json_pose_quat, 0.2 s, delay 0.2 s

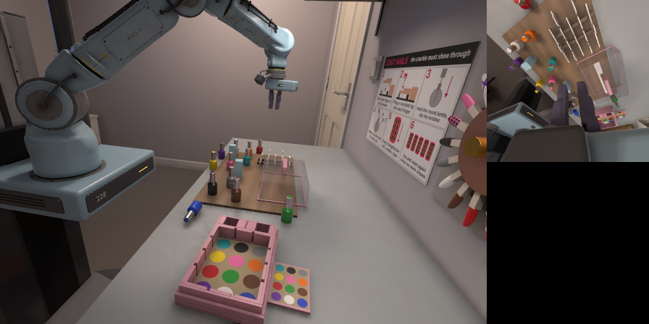R 562 361 237, -1 -1 -100, 96 -28 0, 13. Base. Camera 604 -494 342, -14 92 -36, 98 18 6
{"arm": {"position": [0.562, 0.361, 0.237], "rotation": [0.002, 0.799, 0.601, -0.006], "gripper": 0.013}, "base": [0.000, 0.000, 0.000]}

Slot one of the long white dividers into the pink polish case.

{"arm": {"position": [0.597, 0.376, 0.163], "rotation": [0.003, 0.723, 0.691, -0.006]}}
